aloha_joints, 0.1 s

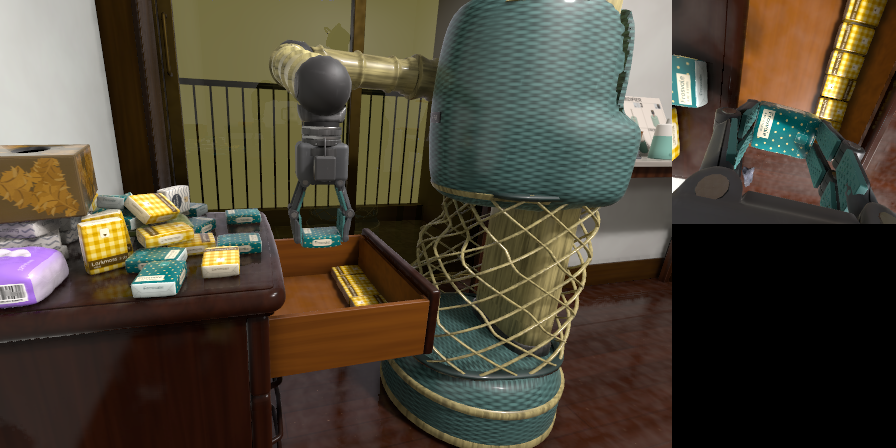R joints 93 -9 79 91 -87 -78 6, 536 365 690, 0 -1 -100, -100 -6 0, 66. Torso joints 456. Base. Camera 581 924 872, -12 -95 -29, -99 12 3
[1.615, -0.160, 1.370, 1.584, -1.526, -1.368, 0.099, 0.59, 0.456, 0.000, 0.000, 0.000]

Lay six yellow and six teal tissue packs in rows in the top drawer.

[1.570, -0.191, 1.315, 1.562, -1.569, -1.312, 0.063, 0.57, 0.456, 0.000, 0.000, 0.000]
